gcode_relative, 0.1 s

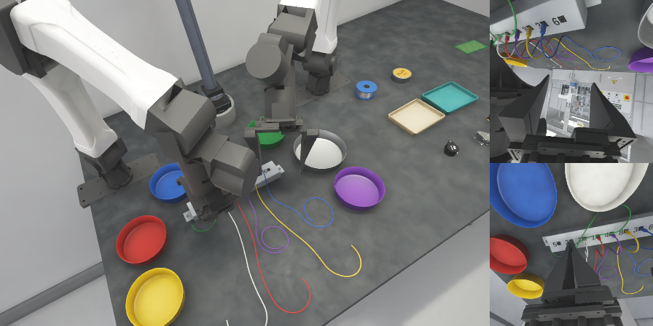R 247 -137 50, -5 1 -100, 0 100 1, 4. L 304 9 88, 67 -41 -62, 53 85 1, 75. Camera 586 -179 539, -58 24 -78, 48 87 -9

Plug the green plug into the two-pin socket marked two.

T1 G91 G1 X0.0 Y0.0 Z-1.3 A0.1 B-0.2 C0.0 S0.0
